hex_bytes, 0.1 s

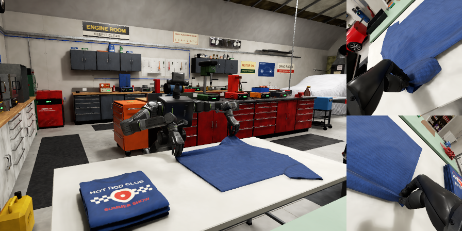R 36 449 1274, -5 99 10, 45 11 -88, 0, tips 16 37 125, 22 51 126, 5 53 126, -12 47 122, -27 49 109. L 443 406 1595, -4 100 7, -45 -8 89, 0, tips 14 -41 125, 23 -51 126, 5 -51 126, -12 -47 122, -28 -49 109. Base. Camera 1287, 0 16 99, 100 -1 0

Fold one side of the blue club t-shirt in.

80A8187D483A8037FAFE88008008008008008008008008008008008008008008007F57A87987D67F7802FFF800800800800800800800800800800800800800800800800800800
